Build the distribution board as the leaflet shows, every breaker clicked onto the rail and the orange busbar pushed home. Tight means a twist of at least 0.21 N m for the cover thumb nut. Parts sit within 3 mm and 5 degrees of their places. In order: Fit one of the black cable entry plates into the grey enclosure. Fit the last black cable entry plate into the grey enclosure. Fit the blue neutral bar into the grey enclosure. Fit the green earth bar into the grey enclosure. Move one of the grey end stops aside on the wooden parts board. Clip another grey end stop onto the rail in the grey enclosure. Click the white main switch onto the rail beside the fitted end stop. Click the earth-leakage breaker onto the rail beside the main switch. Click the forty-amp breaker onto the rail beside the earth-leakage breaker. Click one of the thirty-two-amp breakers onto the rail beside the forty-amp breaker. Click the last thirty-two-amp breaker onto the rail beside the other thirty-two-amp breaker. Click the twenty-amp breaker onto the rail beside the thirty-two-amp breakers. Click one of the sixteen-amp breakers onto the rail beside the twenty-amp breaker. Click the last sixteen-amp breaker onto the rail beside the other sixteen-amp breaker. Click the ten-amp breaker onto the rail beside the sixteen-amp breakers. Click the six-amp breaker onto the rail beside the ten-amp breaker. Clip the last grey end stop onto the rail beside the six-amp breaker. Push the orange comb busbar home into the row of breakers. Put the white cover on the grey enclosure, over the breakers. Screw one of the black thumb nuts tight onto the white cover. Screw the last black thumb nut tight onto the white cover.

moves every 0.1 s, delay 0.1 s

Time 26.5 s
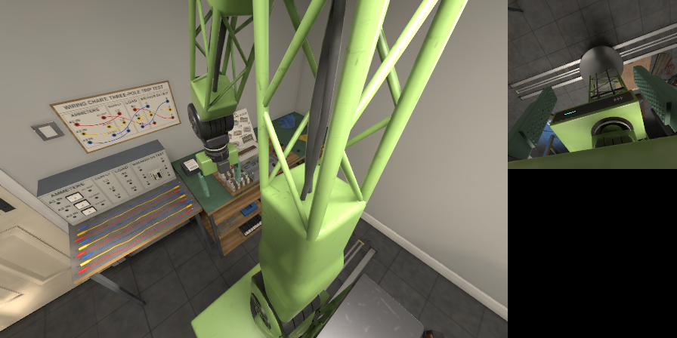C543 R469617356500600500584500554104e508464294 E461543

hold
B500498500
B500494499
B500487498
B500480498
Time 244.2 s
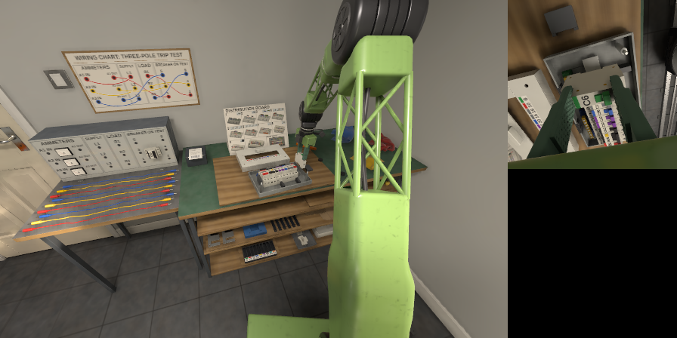C539 R559642452500600500531500405044e553503365 E503538

R502517501
R501511500
R500506499
R499504500
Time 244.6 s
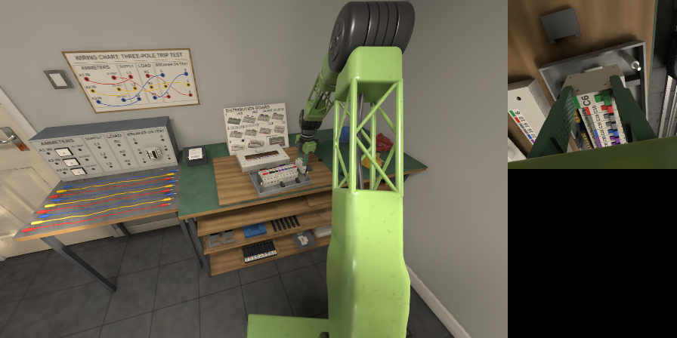C539 R561651453500600500533500406044e554508370 E503538

hold
R500500500
hold
hold
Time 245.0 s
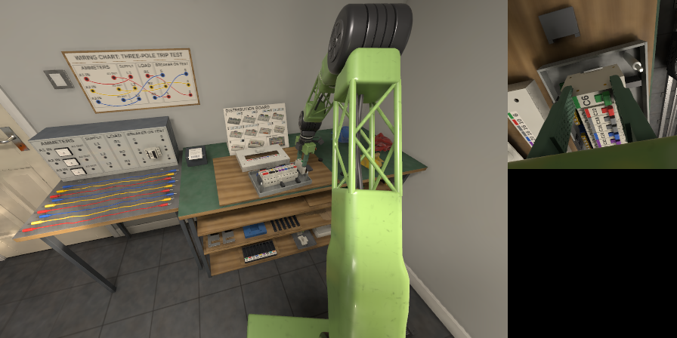C539 R560652453500600500533500406044e554508371 E503538

R496503498
R492506497
R490508496
R490508496
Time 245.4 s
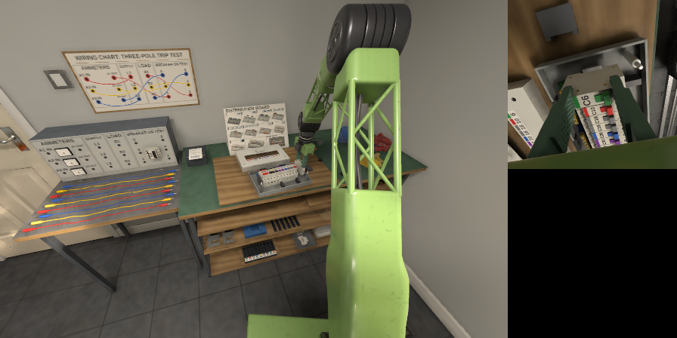C539 R559653453500600500533500406044e553508371 E503538

R492507497
R494506499
R497506499
R498507499
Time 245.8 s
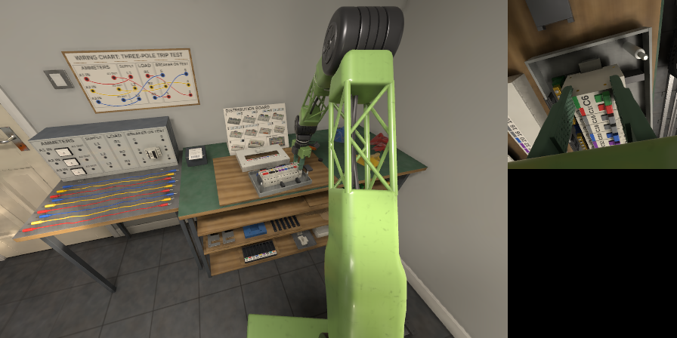C539 R555657451500600500533500406044e551510373 E503538

R499507499
R500507500
R500507500
R500508499500501500500
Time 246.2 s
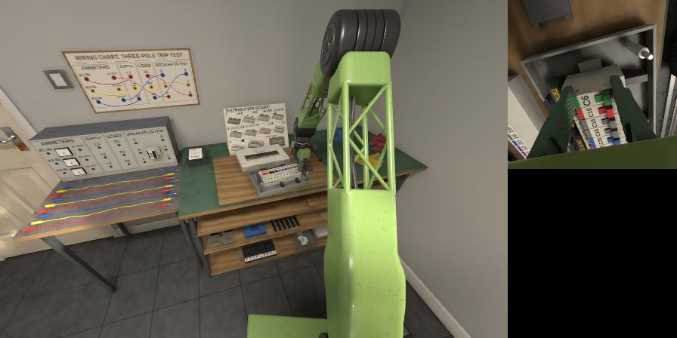C539 R555659451500600500533500406044e551510374 E503538

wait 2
R500505499
R500502499
R500500499
R500498499
R500497499
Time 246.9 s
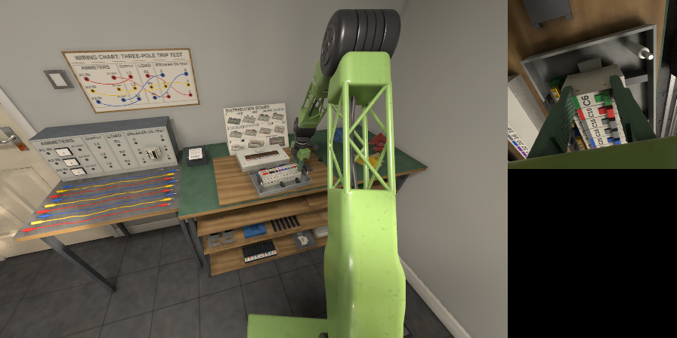C539 R555659451500600500533500406044e551510373 E503538

hold
hold
R500499500500500500500
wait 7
R500500500500500500511
hold
hold
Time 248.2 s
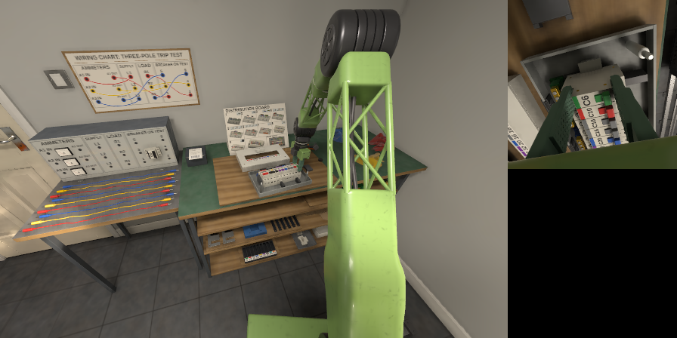C539 R555659451500600500533500406050e551510373 E503538

hold
R500498500
R500490500
R500481500500500501500
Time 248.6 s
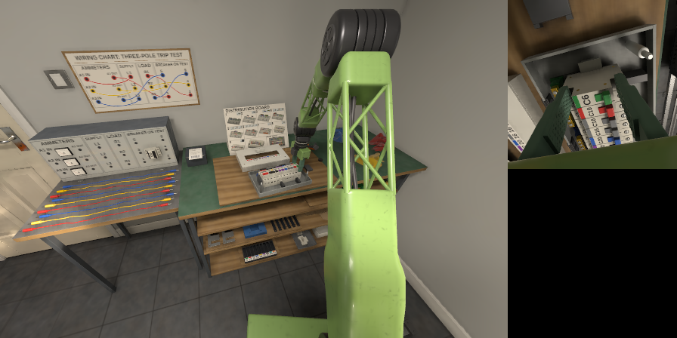C539 R555658451500600500533500406055e551510373 E503538

R501476501499500503500
R504478503498500506500
R508487507495501514500
R512495510493501521500
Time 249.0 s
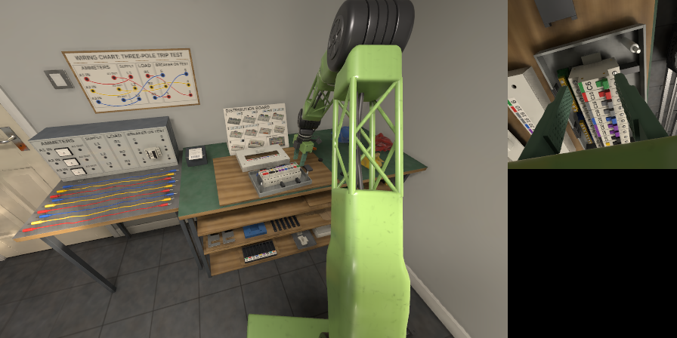C539 R557648453489599497532500405055e556507370 E503538

R516503514492501526500
R516506514491500529500
R517510515490500530500
R518513515490501530500
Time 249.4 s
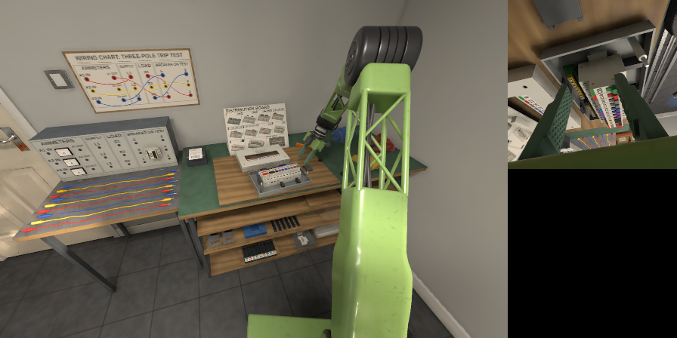C539 R563650459451586484532501405055e574522382 E503538

R518515515490501530500
R518517514490501529500
R515519512492501524500
R512519508494501517500
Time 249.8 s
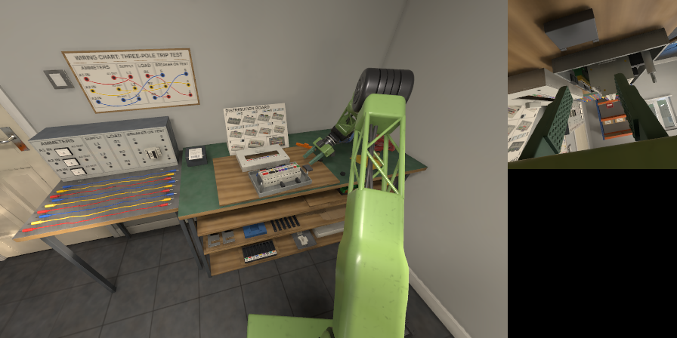C539 R571657464422558475530500405055e592546396 E503538

R506516504497500510500
R502513501
R500507500
R500505500
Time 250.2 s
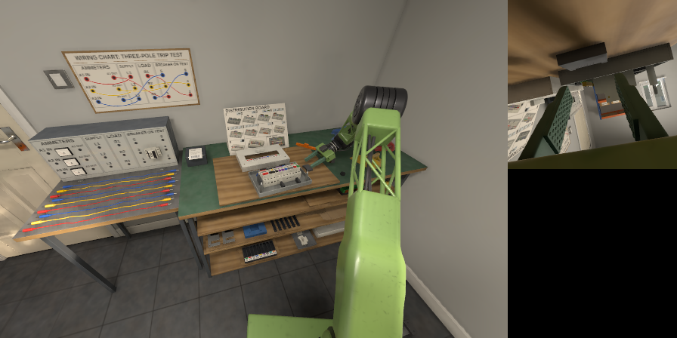C539 R572662466417550474530500405055e596554400 E503538

R500503500
hold
hold
R500501500500500500508
R500506500
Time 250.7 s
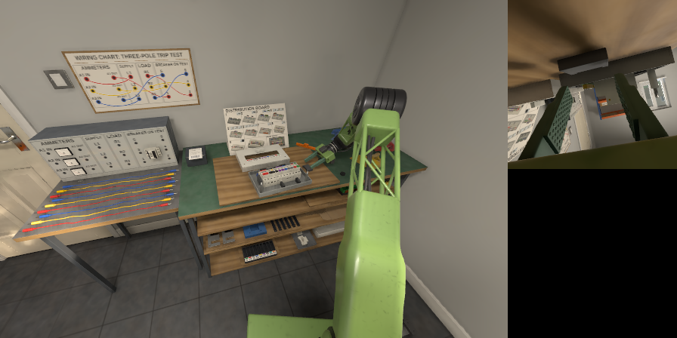C539 R572663466417550474530500405055e596555400 E503538

R500511500500499500500
R500512501
R499511501
R500508500
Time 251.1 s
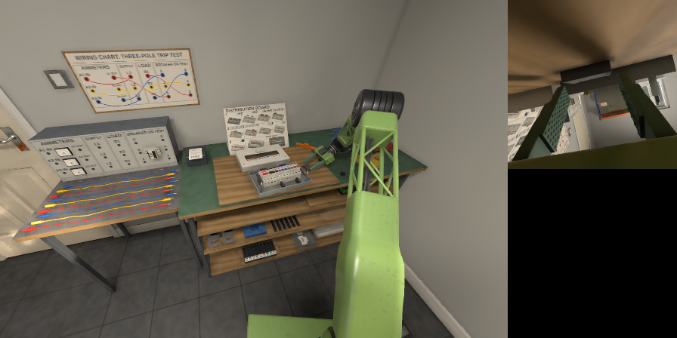C539 R572667466418550473531500405063e596557402 E503538

R500506500
R500502500500499500500
R500501500
hold
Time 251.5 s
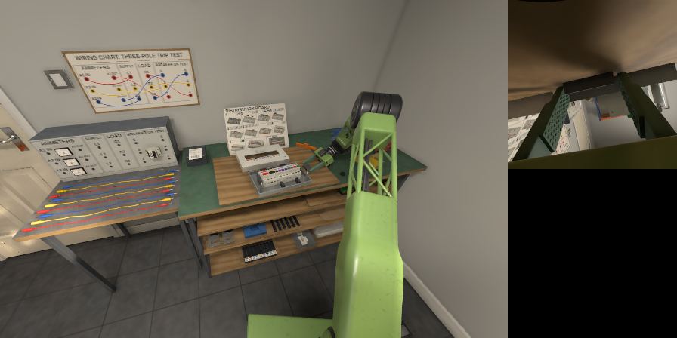C539 R572669466418550473532500405063e596559403 E503538

hold
R500500500500500500473
hold
hold
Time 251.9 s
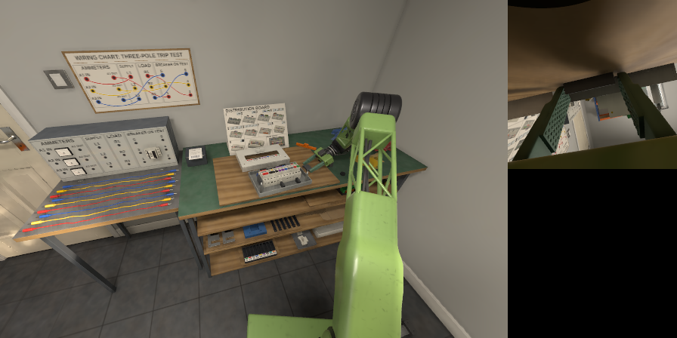C539 R572669466418550472532500405054e596559403 E503538

hold
R500498500
R500491500
R499484500501499500500
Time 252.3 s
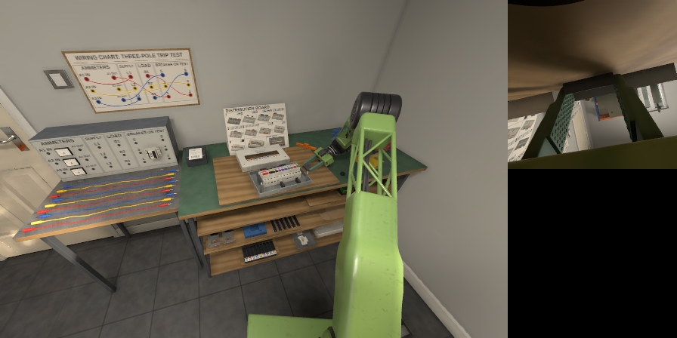C539 R572668466418550472532500405051e596558402 E503538

R499481499507496501500
R498483498513493502500
R497485496518489503500
R496489496522485503500
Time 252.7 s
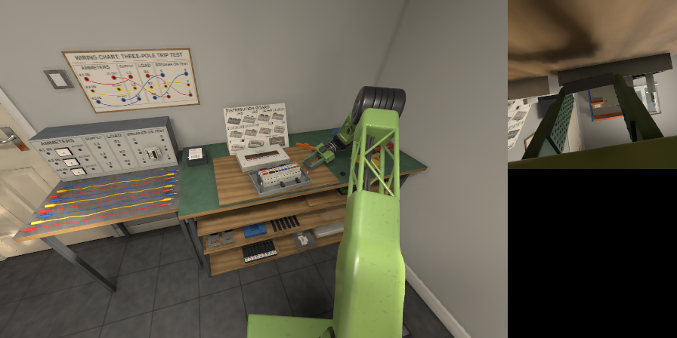C539 R572662465419552473537510408051e595553400 E503538

R496491497524484503500
R496491496525484503500
R496494496524483503500
R496495496524482503500
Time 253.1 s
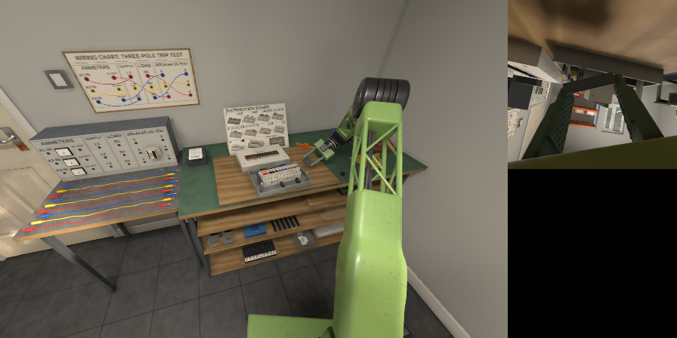C539 R570657463423558474557546432051e591545396 E503538

R496495496524482502500
R496495495523482502500
R496496496523481503500
R497497496522481503500
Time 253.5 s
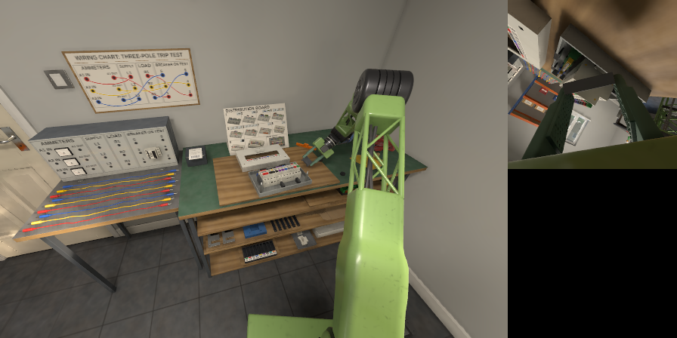C539 R568655462427564475568564464051e588540393 E503538

R497497496522481502500
R497497496522480502500
R496497496522479502500
R496499496521479502500
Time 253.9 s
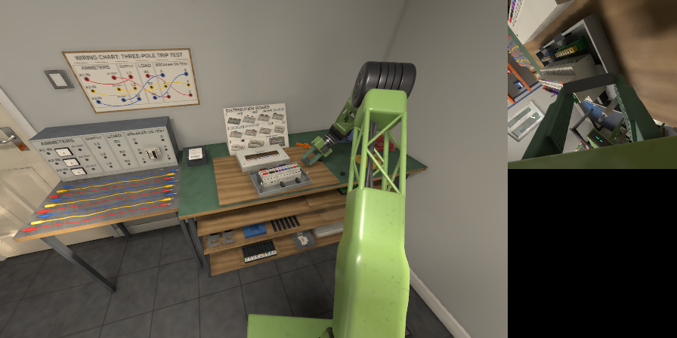C539 R567654460432570477568572514051e584534390 E503538

R496499496520479502500
R497498496520479502500
R496498496520478501500
R497500496520478501500
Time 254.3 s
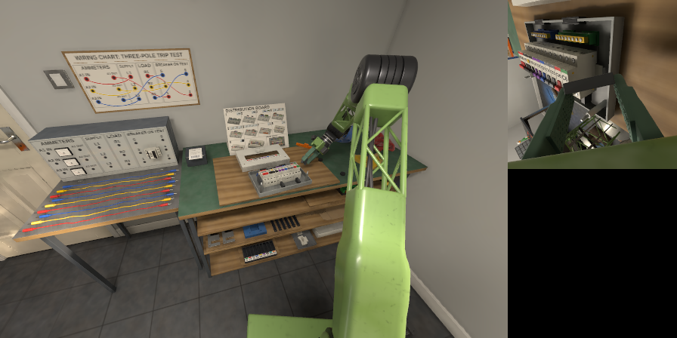C539 R565653458436574478557564551051e582531388 E503538

R497501496519477501500
R497500496519477502500
R496500496519477501500
R496502496518476501500
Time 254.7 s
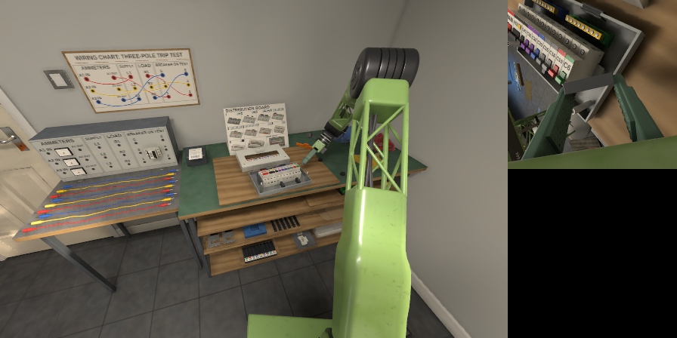C539 R564653457442579480532545583051e579527385 E503538

R496502496517476501500
R497504496517476501500
R497504496517476500500
R497507497515477500500
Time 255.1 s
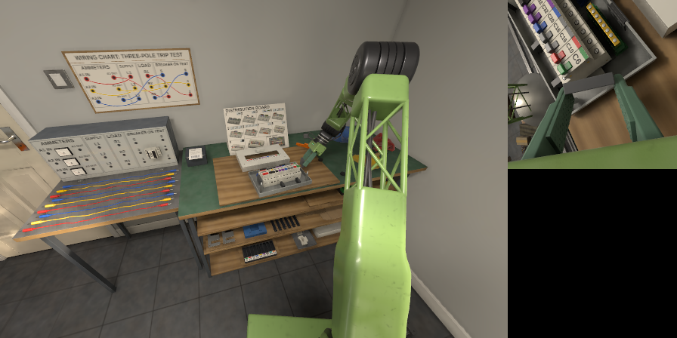C539 R562655455448584482494517598051e575523383 E503538

R497510497512481500500
R498512498509486500500
R499512499505492500500
R500511499502497500500
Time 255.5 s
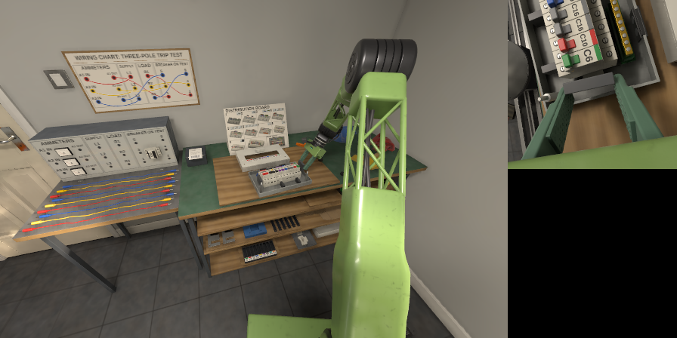C539 R561658454453586483470502595051e573523383 E503538

R500508500
R500504500
hold
hold
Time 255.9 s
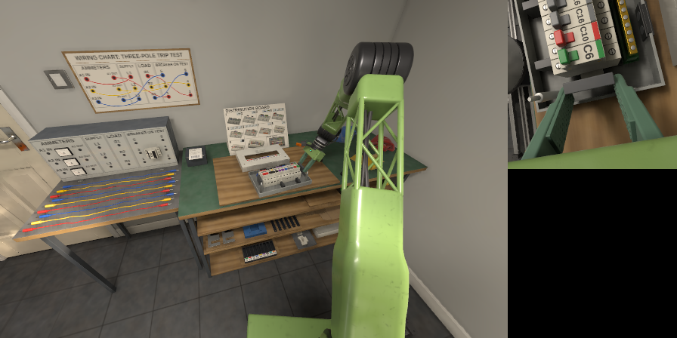C539 R561662453453587484467500595051e573525385 E503538

hold
R497504499
R494507498
R493508498
R495506498
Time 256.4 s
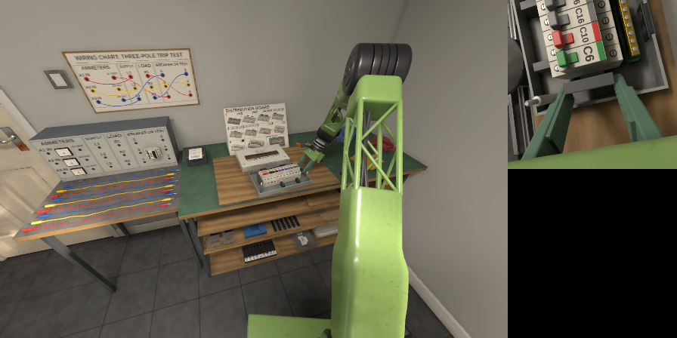C539 R559664453453587484467500595051e572525385 E503538

R497506499
R498507499
R499507499
R500507500
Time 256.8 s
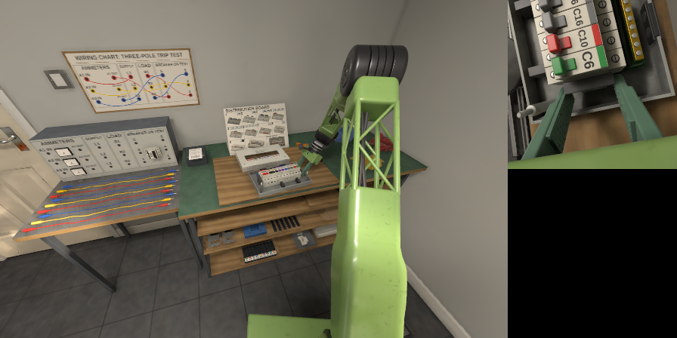C539 R558667452453587484467500595051e572526387 E503538

R500508500
R500509500500500500500
hold
hold
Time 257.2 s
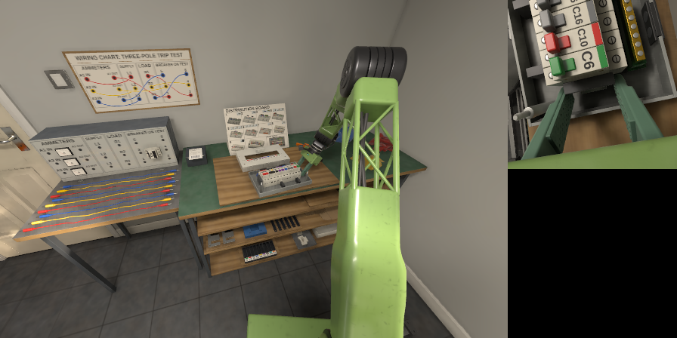C539 R558667453452586484467500595051e572527387 E503538

R500505500
R500503500
R500500500
R501499500
R501498500
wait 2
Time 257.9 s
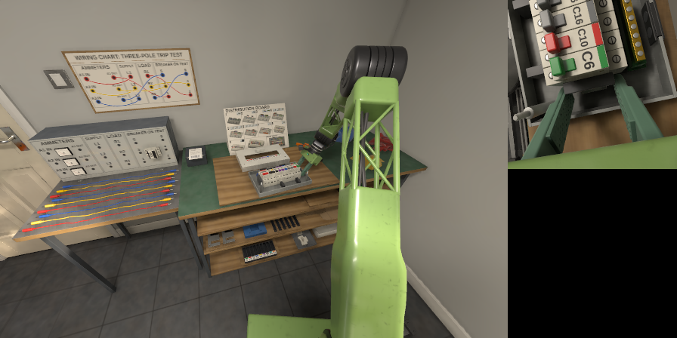C539 R558667452452586484467499595051e572527387 E503538

R500500500500500500500
hold
hold
hold
R500500500500500500510
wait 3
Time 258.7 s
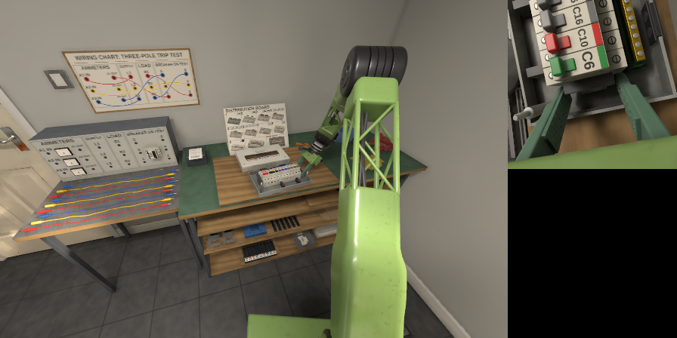C539 R558667452452586484467499595061e572527387 E503538

R500497500
R500489500
R500480500
R501472502499502500500
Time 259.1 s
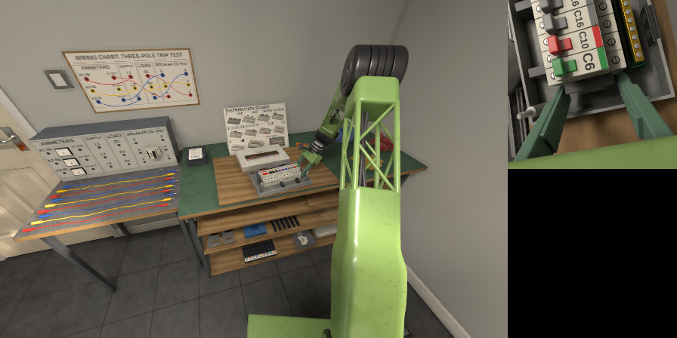C539 R558665452452586484467500595061e572525386 E503538

R502471507497506498500
R505477515494512495500
R508485523492518492500
R511489527491523491500
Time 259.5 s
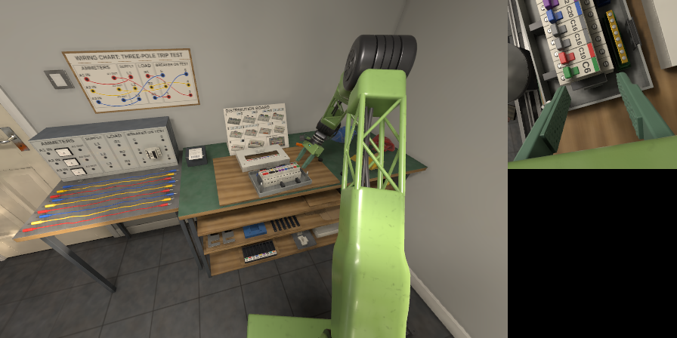C539 R559654456454587485477505597061e571521382 E503538

R511492529491525490500
R511495530491526490500
R511497530491526491500
R511498530492526491500
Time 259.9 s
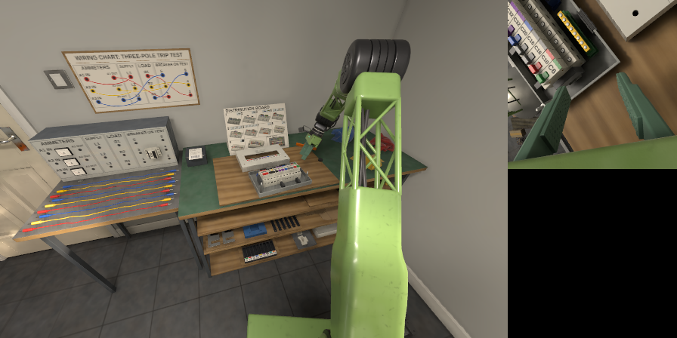C539 R564650468462592487515520597061e570524384 E503538

R511499530492527491500
R510500530493527491500
R511500530494527491500
R511500529495527491500
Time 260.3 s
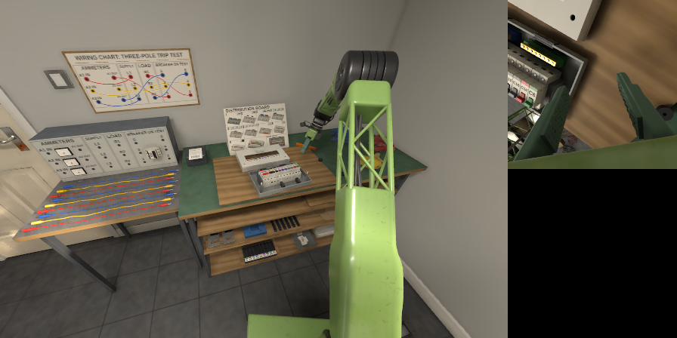C539 R569649481470595489554526580061e570530390 E503538

R512502529495527492500
R512503530496528492500
R512504530496528492500
R511503530497528492500
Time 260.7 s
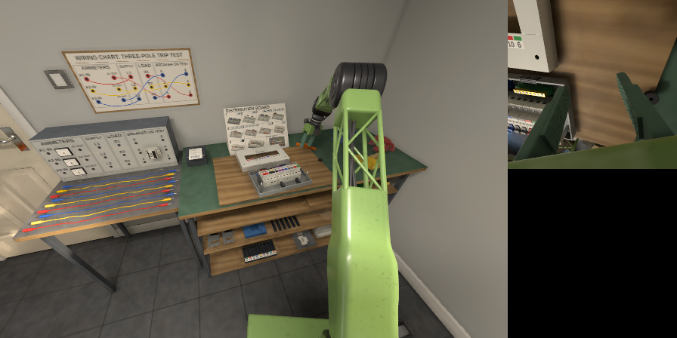C539 R574650496479598493587522544061e570540398 E503538

R511505530497528492500
R511505529498528493500
R511506530499528493500
R512507530500528493500
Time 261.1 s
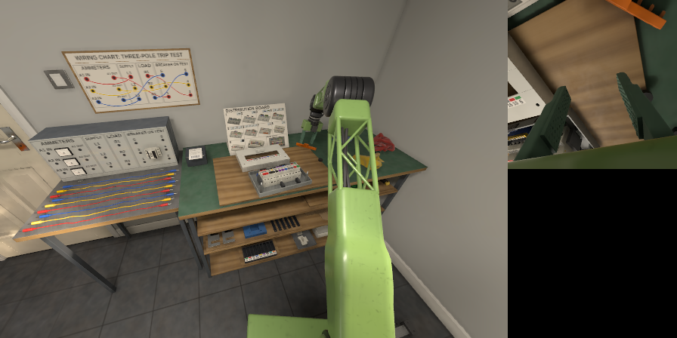C539 R579651507487599495599514509061e569548403 E503538

R511510530500528493500
R511512528500527494500
R509513526501524494500
R508516521502519495500
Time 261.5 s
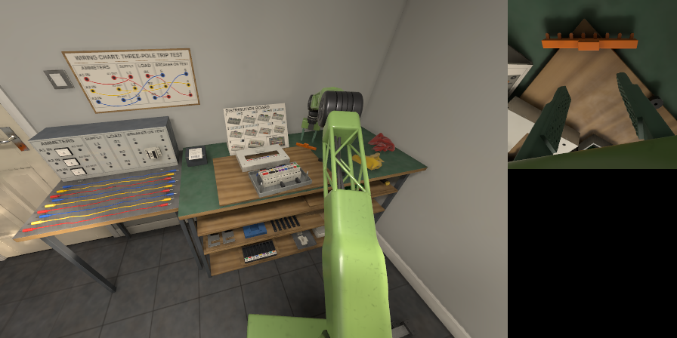C539 R584655520495600498594504467061e569562411 E503538

R505517514501514497500
R503514506
R500510502
R500505500501500500500
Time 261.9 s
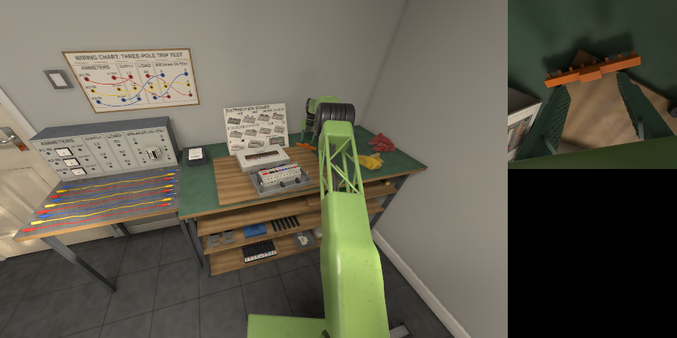C539 R586662526500600499585500448061e569572415 E503538

R500504500
hold
hold
hold
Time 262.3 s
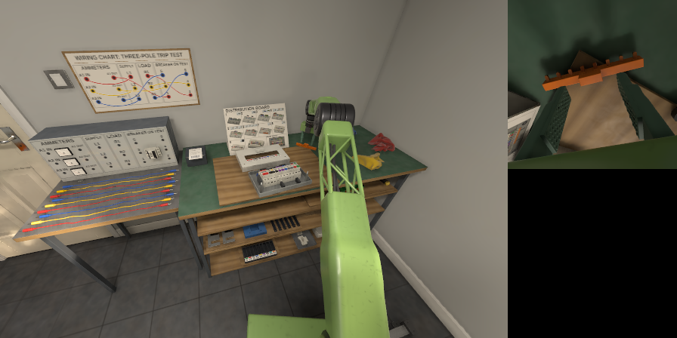C539 R586663526500600500585500448061e569572415 E503538

R500505500500500500481
R500511500500499500500
R500513500
R500511500
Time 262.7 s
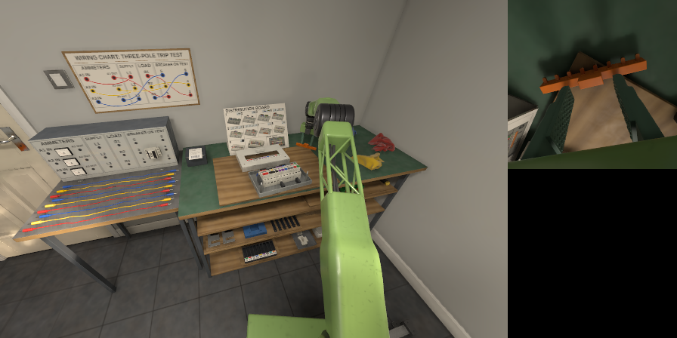C539 R586666526500600500586500449045e569572415 E503538

R500508500
R500506500500499500500
hold
hold
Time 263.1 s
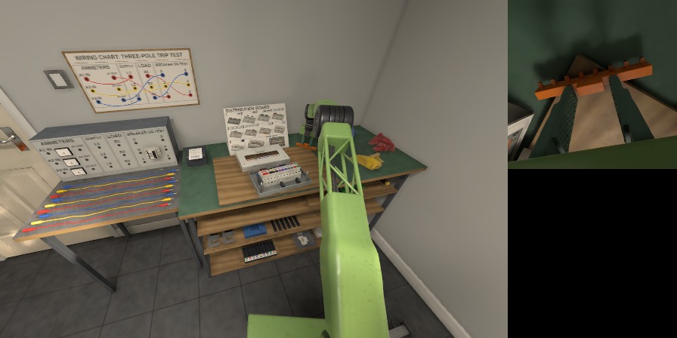C539 R586669526500600500586500450042e570574416 E503538

R500500501500500500472
hold
hold
hold
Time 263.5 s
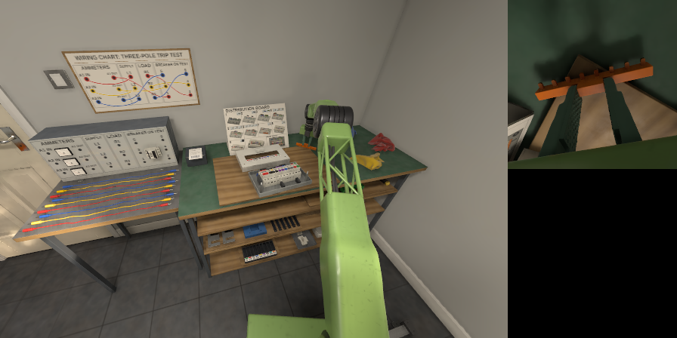C539 R586669526500600500586500450029e570574416 E503538

hold
hold
R500498499
R500491499
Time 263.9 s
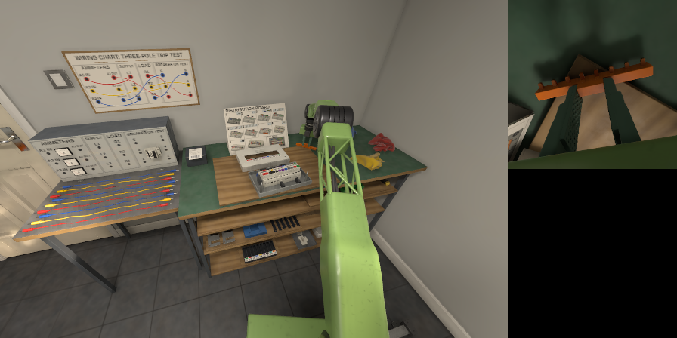C539 R586669526500600500586500450029e570574416 E503538

R499482497500499500500
R494474487500497500500
R489471475500494500500
R484470463500491500500
